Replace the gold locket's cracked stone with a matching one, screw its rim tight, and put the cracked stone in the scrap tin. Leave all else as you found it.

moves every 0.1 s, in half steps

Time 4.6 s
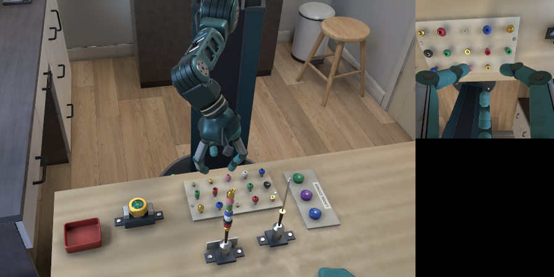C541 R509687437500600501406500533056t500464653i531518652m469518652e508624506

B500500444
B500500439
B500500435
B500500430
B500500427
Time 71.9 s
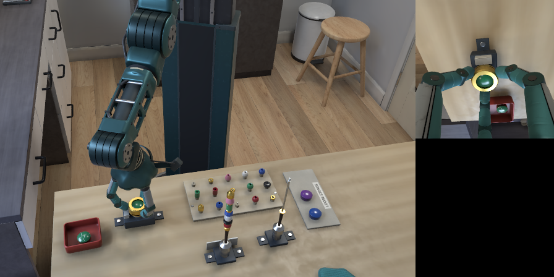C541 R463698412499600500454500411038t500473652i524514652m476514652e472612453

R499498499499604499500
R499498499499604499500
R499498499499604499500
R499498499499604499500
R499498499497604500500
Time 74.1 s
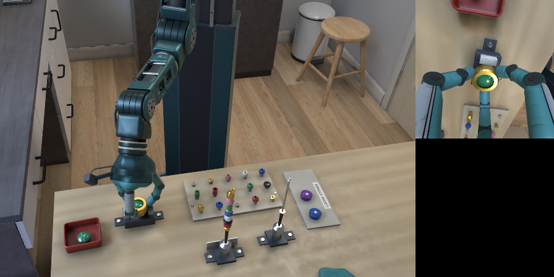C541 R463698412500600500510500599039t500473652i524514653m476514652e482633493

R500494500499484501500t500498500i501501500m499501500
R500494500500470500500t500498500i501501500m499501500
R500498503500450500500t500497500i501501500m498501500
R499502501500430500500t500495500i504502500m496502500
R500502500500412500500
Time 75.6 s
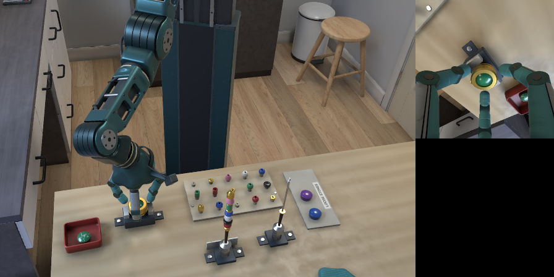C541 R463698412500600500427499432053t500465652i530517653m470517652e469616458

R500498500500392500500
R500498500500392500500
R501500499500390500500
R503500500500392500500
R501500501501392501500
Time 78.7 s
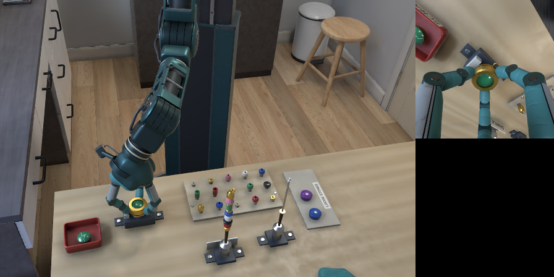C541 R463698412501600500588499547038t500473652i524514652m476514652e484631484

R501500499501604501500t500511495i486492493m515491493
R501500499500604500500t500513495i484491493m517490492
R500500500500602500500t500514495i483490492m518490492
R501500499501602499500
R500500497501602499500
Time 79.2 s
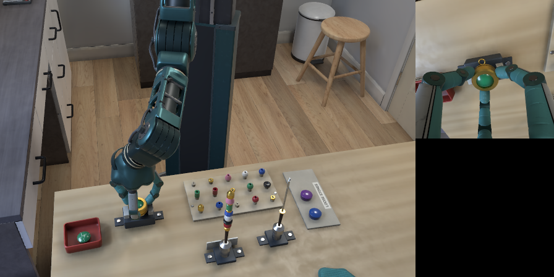C541 R463698412500600500588500453038t500473652i524514652m477514652e483622466

R500500497500604500500
R500498497500604500500
R500498497499602499500
R500500497499602499500
R499500499499604499500
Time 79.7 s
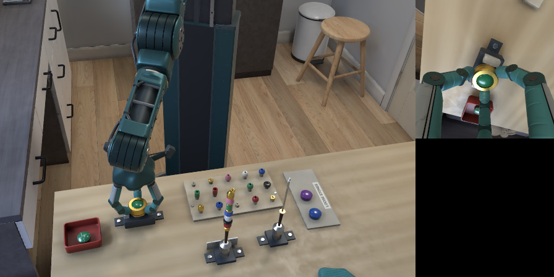C541 R463698412499600500501500400038t500473652i524514652m477513652e475612453

R499500499499604499500
R500500497499604499500
R500500497499604499500
R499500499497604500500
R499500499497602500500
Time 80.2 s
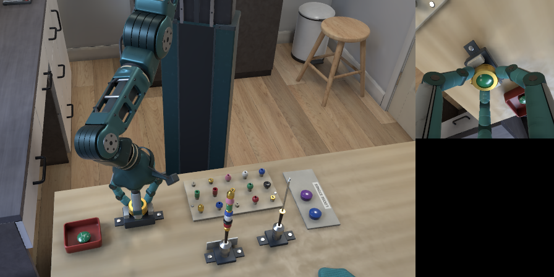C541 R463699412499600501417500444038t500473652i524514652m477513652e469617460

R499500499497602500500
R499500499497604500500
R499500499499604499500
R499500499500602500500
R499500499500602500500
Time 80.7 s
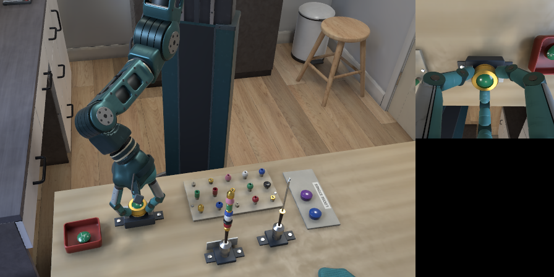C541 R463699412500600500404500528038t500473652i524514652m477513652e472627478

R499500499499602501500
R499500499499602501500
R497500500499602501500
R500500500500594500500
R500500500500582500500
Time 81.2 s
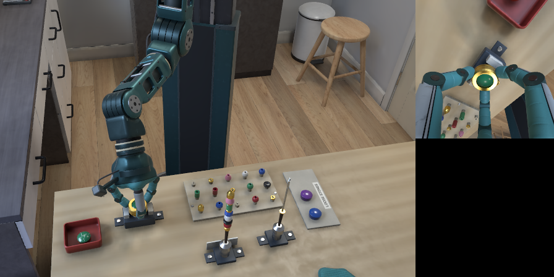C541 R463699412500600500476500597038t500473652i524514652m477514652e480632491

R500500500500562500500
R500500500499542501500t500512495i487491494m514491493
R500500500499522501500t500510496i489492495m512492495
Ri489492495m512492495
Ri489492495m512492495
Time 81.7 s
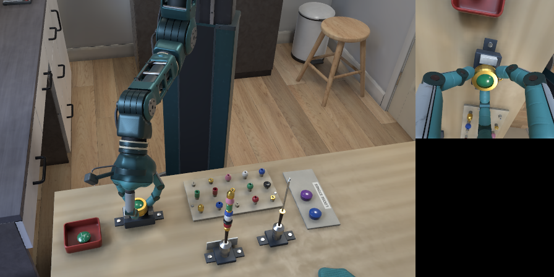C541 R463699412500600500510500599038t500473652i524514652m476514652e482633493

Ri489492495m512492495
Rt500507498i492494497m509494497
R499498499t500503499i497498499m503498499
R499496499500496500500t500499500i501500500m499500500
R500494500500486500500t500499500
R500494500500474500500t500498500i501501500m499501500
R499498501500454500500t500498500i502501500m499501500
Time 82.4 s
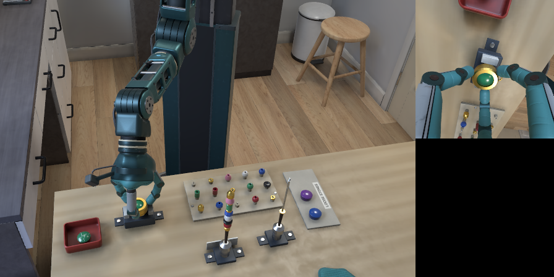C541 R463698412500600500500500600043t500471652i526515652m474515653e481633493

R499500501503436500500t500495500i504502500m495503500
R500500500503420500500t500495500
R500500500500406500500
R499500499499400499500
R499500499499400499500
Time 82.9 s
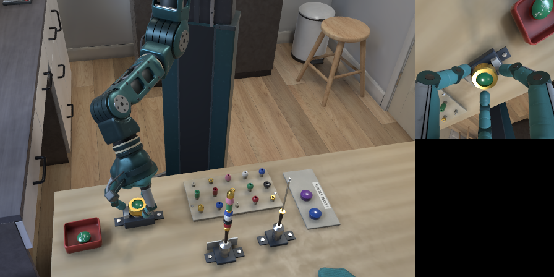C541 R463698412499600500436499577053t500466653i530517652m470518653e476630485

R499500499500400500500m500500499
R499500499500402500500t500502500i498499500m502499499
R499500499500410500500t500504499i495497499m506497498
R500500500500422500500t500501500i499499500m502499500
R501502499501440499500
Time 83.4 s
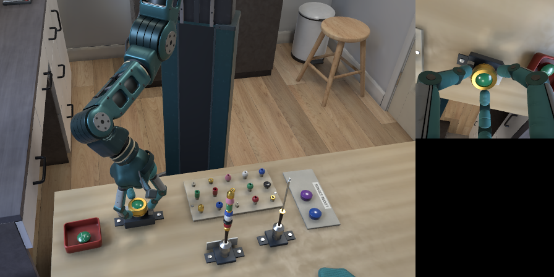C541 R463698412500600499400500491046t500468652i527516652m473516652e470623470

R501504499501460499500
R500502500500480500500
hold
hold
Rt500503500i498499500m502499500
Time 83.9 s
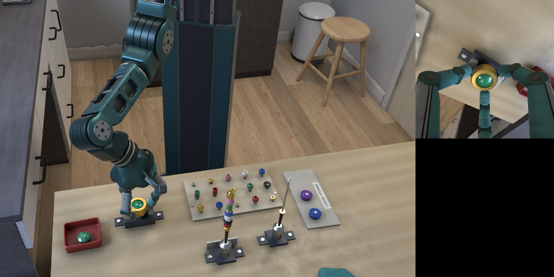C541 R463698412500600500404500472048t500467652i528516652m472516652e469620466

R500500500501502501500t500505500i496498500m504498500
R500500500501508501500t500505500
R500500500500516500500t500505500i496498500m504498500
R500500500499528499500t500499500i496498500m499500500
R500500500500542500500t500505498i495497498m506497498
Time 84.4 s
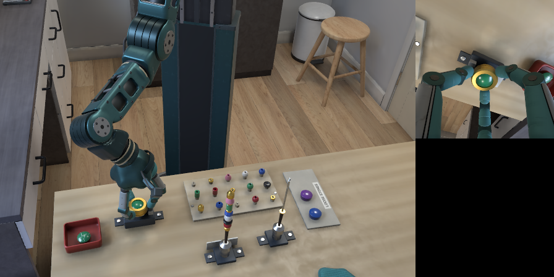C541 R463698412500600500401500489041t500471653i524514653m474515653e469622468

R499502499500560500500t500515494i484491492m518490492
R500502500500570500500t500522490i476486486m527484485
R500500500499568501500t500524489i473485485m530483483
R500500500499560501500
R501498501500544500500m529483483
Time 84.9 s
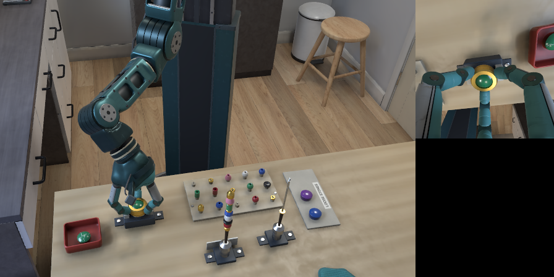C541 R463699412500600500411500546037t500473652i522513651m476514652e473628479

R501498501500532500500
R501500499500528500500
R503498500500526500500
R501498501499526501500
R501500499499528501500
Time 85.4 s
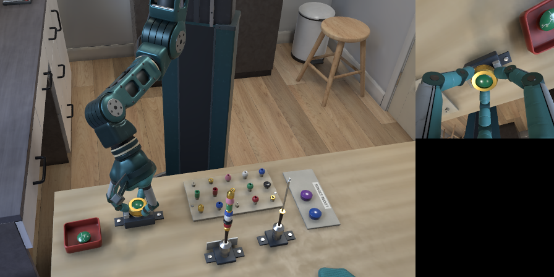C541 R462699412500600500425500566037t500473652i522513651m476514652e475630483

R501498499500528500500
R501498499500526500500
R501500499500526500500
R501498499500526500500
R501498499499520501500
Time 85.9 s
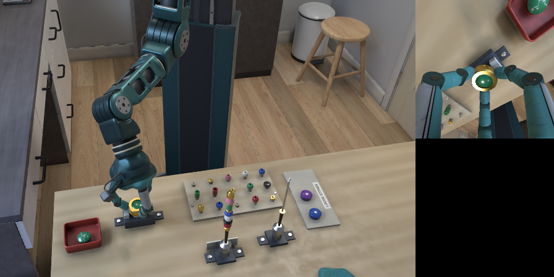C541 R462699412500600500445500584037t500473652i522513651m476514652e477631487

R501500499499514501500
R501498499500512500500
R501498499500510500500
R501500499500510500500
R501498499500510500500
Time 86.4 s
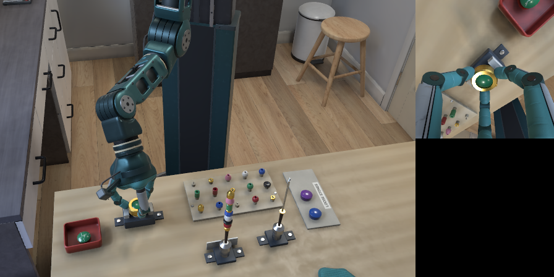C541 R462699412500600500454500589037t500473652i522513651m476514652e478632489

R501498499500510500500
R501500499500510500500
R501498499500510500500i474486485m528482483
R501498499500510500500i474486485m528482483
R501498499500510500500i474486485m528482483
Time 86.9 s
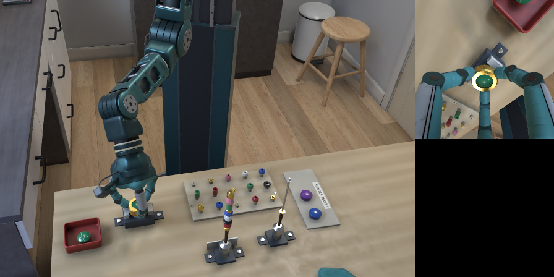C541 R462699412500600500461500592037t500473652i522513651m476514652e479632489

R501498499500510500500i473486485m529482483
R500500500500498500500i473486485m529482483
Rt500521490i472486484m529482483
Ri472485484m529482483
Ri472486484m529482483
R499500501500500500500i472486484m529482483
Rt500511496i485492494m516490493
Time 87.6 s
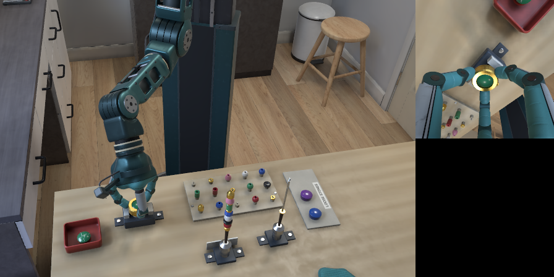C541 R463699412500600500460500592037t500474652i523513652m476514652e479632489

Rt500501500i499500500m501500500
R500496500500500500500t500499500i501500500m499500500
R500494500t500499500i501501500m499501500
R500482500t500499499i501501499
R500466503t500498499i502501499m499501499
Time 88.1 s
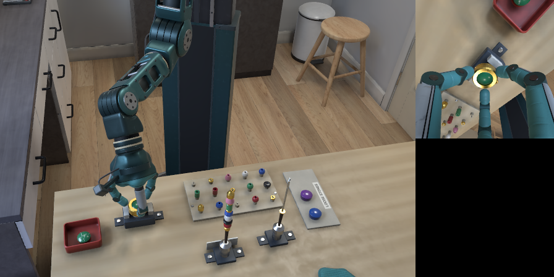C541 R463695412500600500460500592042t500472652i525514652m474515652e479632490

R501452507t500491500i508504500m493504500
R502438514t500486501i512507501m488507500
R506432527t500482501i515509501m485509501
R508434541t500482500i516509500m484509500
R508442547t500482500i516509500m484509500
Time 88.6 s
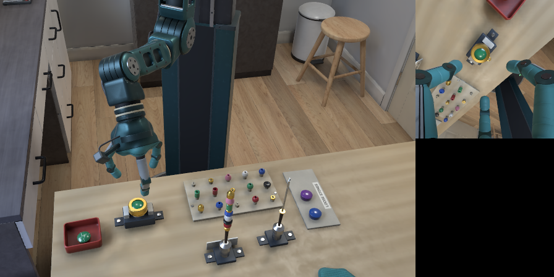C541 R464678419500600500460500592085t500449652i543525653m456525653e481633495

R507450546t500485500i514508500m487508500
R507460537t500491500
R505472526
R502486514
hold
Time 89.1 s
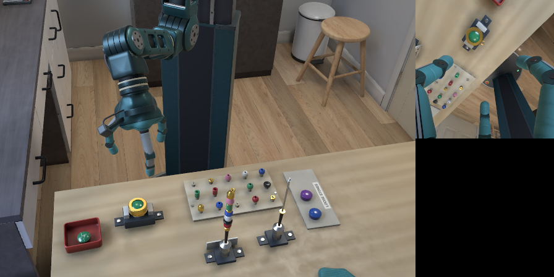C541 R465670427500600500460500592109t500437652i554531653m445531653e483634501

R500500500
R500500500
hold
hold
hold
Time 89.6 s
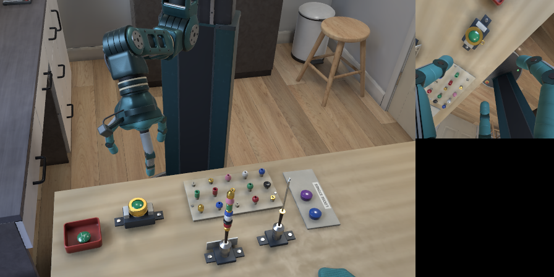C541 R465670427500600500460500592109t500437652i555531653m445532653e483634501

hold
hold
hold
hold
hold
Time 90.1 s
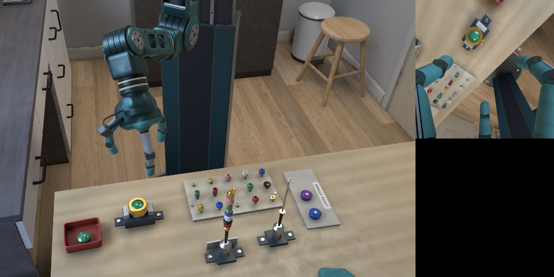C541 R465670427500600500460500592109t500437652i555531653m445532653e483634501

done
